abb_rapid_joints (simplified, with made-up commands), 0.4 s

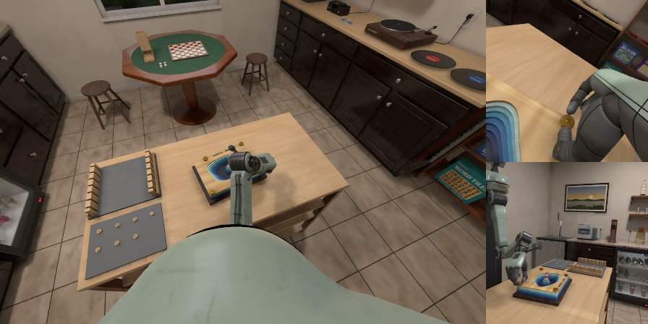R joints 9 7 113 -29 -91 55, 580 -165 64, 18 2 -98, 35 -93 4, 14, tips 22 33 129, 24 78 130, 8 54 76, -13 51 68. Torso joints 625. Base. Camera 103 -11 796, 59 -9 -80, -15 -99 0
MoveAbsJ [8.7,7.4,113.3,-29.1,-90.9,55.3], v10, fine, tool0;
g_MoveTo 14.4;
Set_thumb [21.9,32.5,128.9];
Set_index [23.8,78.3,130.4];
Set_middle [8.4,53.8,76.0];
Set_ring [-13.3,51.0,67.7];
Set_torso [624.5];
Set_base [0.0,0.0,0.0];

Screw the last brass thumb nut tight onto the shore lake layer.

MoveAbsJ [16.6,5.9,116.2,-10.7,-83.6,19.4], v200, fine, tool0;
g_MoveTo 16.8;
Set_thumb [21.9,31.5,128.9];
Set_index [22.3,81.1,130.4];
Set_middle [7.4,53.0,88.3];
Set_ring [-13.3,49.1,78.3];
